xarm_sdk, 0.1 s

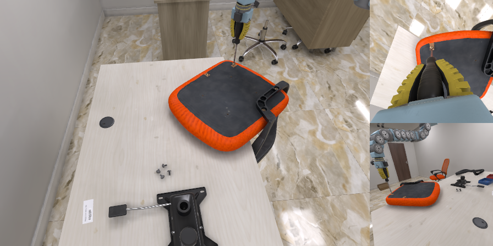R 798 -65 247, 0 0 -100, -89 -46 0, 18. Base. Camera -20 592 854, 57 -25 -78, -43 -90 -2
arm.set_servo_cartesian([798.0, -65.1, 247.2, 179.9, 0.0, -62.5])
arm.set_gripper_position(167)
base.move(0.0, 0.0, 0.0)

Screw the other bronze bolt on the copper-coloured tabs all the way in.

arm.set_servo_cartesian([798.0, -65.1, 245.7, 179.9, 0.0, -63.5])
arm.set_gripper_position(34)
base.move(0.0, -0.1, 0.0)
